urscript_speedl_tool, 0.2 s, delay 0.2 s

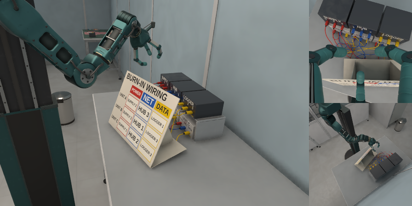R -8 233 1001, 47 82 34, 17 29 -94, 63, tips 0 -38 145, 35 20 146, -35 20 147. Base. Camera 596, 1 42 91, 100 -3 0

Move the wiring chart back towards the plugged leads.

speedl(in_tool([0.020, -0.007, -0.100, 0.00, 0.00, 0.00]), a=5)
rq_move(96)
set_thumb([0.000, 0.000, 0.000])
set_index([0.000, 0.000, 0.000])
set_middle([0.000, 0.000, 0.000])
set_base([0.000, 0.000, 0.00])
